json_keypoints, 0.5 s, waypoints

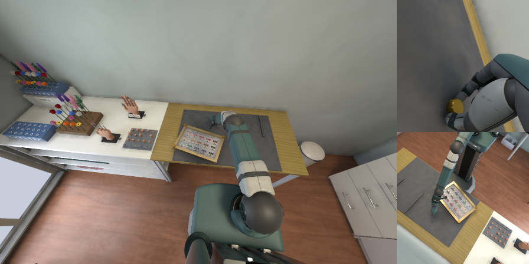R 759 116 24, 13 -24 -96, 87 49 0, 11, tips 15 29 125, 15 65 126, 7 43 74. Base. Camera 11 181 967, 56 6 -83, 11 -99 0
{"arm": {"points": [742.7, 144.2, 139.2, 745.6, 108.1, 23.7, 772.2, 123.1, 23.8], "thumb": [15.1, 28.8, 124.5], "index": [15.4, 65.4, 125.6], "middle": [6.5, 43.3, 73.8]}, "base": [0.0, 0.0, 0.000]}

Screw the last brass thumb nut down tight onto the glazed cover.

{"arm": {"points": [734.8, 143.3, 159.7, 742.3, 110.0, 44.3, 759.7, 119.8, 44.3], "thumb": [16.0, 39.8, 121.2], "index": [16.3, 54.7, 122.7], "middle": [6.6, 43.3, 70.8]}, "base": [0.1, 0.0, -0.001]}
